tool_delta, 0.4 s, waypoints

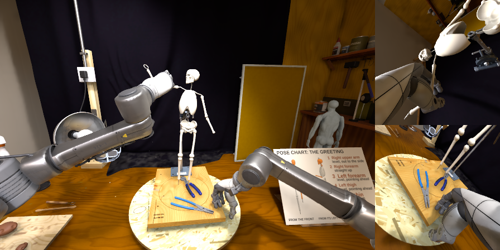R 139 458 472, 3 100 -7, -51 8 86, 51, tips 13 18 134, 25 87 136, 6 83 135, -11 84 131. L -112 0 637, -30 -8 95, -85 48 -23, 14, tips 16 -33 134, 24 -62 134, 6 -65 135, -11 -66 131. Base. Head 0 15. Camera 544, 0 26 97, 100 0 0

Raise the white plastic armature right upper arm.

R497496525509499500485t500500500i499485500m500505501r500500500 L516507498503498505497t500500500i501506499m500500500r500500500 B500500500
